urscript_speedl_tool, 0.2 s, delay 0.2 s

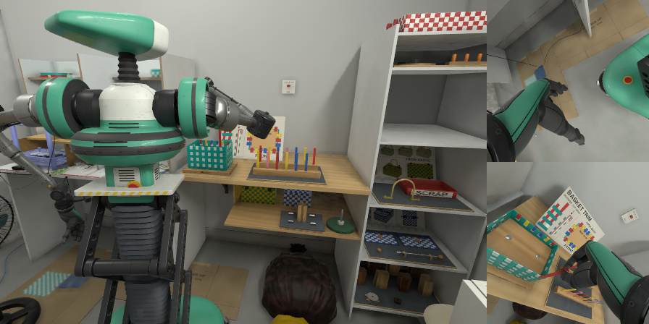R -120 203 1305, 20 98 1, 26 -7 96, 0, tips 15 39 124, 16 56 125, 6 45 63, -10 43 56, -22 42 51. L -722 642 934, 0 87 -50, 2 -50 -86, 96, tips 15 12 123, 21 -106 124, 4 -106 125, -13 -107 122, -28 -104 102. Base. Camera 1281, 0 30 95, 100 0 0

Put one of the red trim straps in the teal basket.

speedl(in_tool([0.005, 0.023, 0.025, 0.00, 0.00, 0.00]), a=5) # right
rq_move(255) # right
set_thumb([0.000, 0.000, 0.000]) # right
set_index([0.000, 0.000, 0.000]) # right
set_middle([0.000, 0.000, 0.000]) # right
set_ring([0.000, 0.000, 0.000]) # right
set_little([0.000, 0.000, 0.000]) # right
speedl(in_tool([0.000, 0.000, 0.000, 0.00, 0.00, 0.00]), a=5) # left
rq_move(0) # left
set_thumb([0.000, 0.000, 0.000]) # left
set_index([0.000, 0.000, 0.000]) # left
set_middle([0.000, 0.000, 0.000]) # left
set_ring([0.000, 0.000, 0.000]) # left
set_little([0.000, 0.000, 0.000]) # left
set_base([0.000, 0.000, 0.00])
